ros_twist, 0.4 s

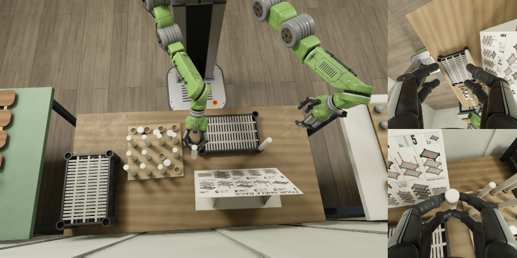R 651 -97 219, 65 -12 -75, -19 -98 0, 18, tips 18 -17 145, 18 17 145, -18 4 143, -18 -6 143. L 599 355 327, -11 -25 -96, 91 -41 0, 52, tips 18 34 147, 18 -34 146, -18 -34 146, -18 34 146. Base. Camera 940 -151 1266, -33 5 -94, 10 99 2

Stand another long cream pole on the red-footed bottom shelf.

right_twist: {linear: {x: -0.117, y: 0.203, z: 0.009}, angular: {x: 0.00, y: 0.01, z: 0.44}}
right_gripper: {position: 0.003}
right_thumb: {thumb_x: 0.000, thumb_y: -0.002, thumb_z: 0.003}
right_index: {index_x: 0.000, index_y: 0.005, index_z: 0.003}
right_middle: {middle_x: 0.000, middle_y: 0.005, middle_z: 0.004}
right_ring: {ring_x: 0.000, ring_y: -0.003, ring_z: 0.004}
left_twist: {linear: {x: 0.000, y: 0.000, z: 0.000}, angular: {x: 0.00, y: 0.00, z: 0.00}}
left_gripper: {position: 0.052}
left_thumb: {thumb_x: 0.000, thumb_y: 0.000, thumb_z: 0.000}
left_index: {index_x: 0.000, index_y: 0.000, index_z: 0.000}
left_middle: {middle_x: 0.000, middle_y: 0.000, middle_z: 0.000}
left_ring: {ring_x: 0.000, ring_y: 0.000, ring_z: 0.000}
cmd_vel: {linear: {x: 0.000, y: 0.000}, angular: {z: 0.000}}
